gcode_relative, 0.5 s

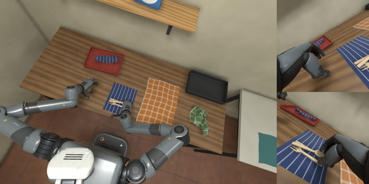R 452 -34 68, 14 17 -98, 99 3 14, 24, tips 17 26 124, 25 67 125, 6 67 125, -13 40 67. L 489 222 146, 9 -18 -98, -100 1 -9, 55, tips 17 -11 124, 27 -83 125, 6 -83 125, -13 -41 67. Base. Camera 201 -104 1146, 35 0 -94, 30 -95 11

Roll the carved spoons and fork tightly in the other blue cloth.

T1 G91 G1 X-7.6 Y-11.6 Z2.9 A2.3 B-2.0 C-1.1 S24.0
T2 G91 G1 X0.0 Y0.0 Z0.0 A0.0 B0.0 C0.0 S55.8
